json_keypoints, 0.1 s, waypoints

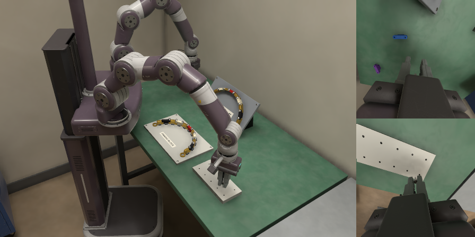R 465 -418 923, 0 -1 -100, 86 -51 0, 10. L 393 285 955, -1 0 -100, -80 -60 0, 26. Base. Camera 267 -1169 1753, 4 81 -59, 100 -4 1
{"right": {"points": [464.7, -417.0, 1043.3, 451.8, -410.2, 923.3, 477.4, -425.2, 923.4]}, "left": {"points": [393.6, 284.2, 1074.8, 374.5, 270.8, 954.8, 411.5, 298.8, 954.8]}, "base": [0.0, 0.0, 0.000]}

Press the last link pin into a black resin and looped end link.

{"right": {"points": [427.8, -345.6, 1063.3, 418.8, -341.1, 943.3, 436.1, -351.2, 943.3]}, "left": {"points": [393.3, 285.7, 1074.6, 374.3, 272.0, 954.7, 411.2, 300.0, 954.6]}}
